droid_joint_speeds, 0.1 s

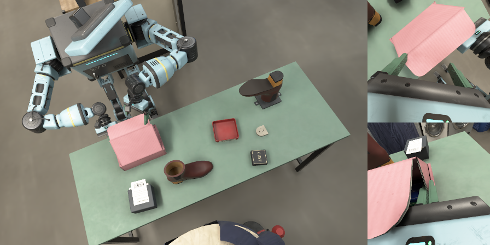R joints 107 33 -101 122 -164 86 99, 555 -108 111, 85 -1 -52, -2 -100 -2, 3. L joints 126 33 -87 108 -88 75 25, 504 60 222, 22 -30 -93, -78 -62 1, 103. Torso joints 413. Base. Camera 1157 187 1376, -42 6 -91, 36 93 -10

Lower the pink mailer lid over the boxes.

[0.00, 0.00, 0.00, 0.00, 0.00, 0.00, 0.00, 0.95, -0.06, -0.54, 0.07, -0.99, 0.62, 0.51, -1.19, 0.06, 0.000, 0.000, 0.000, 0.00]
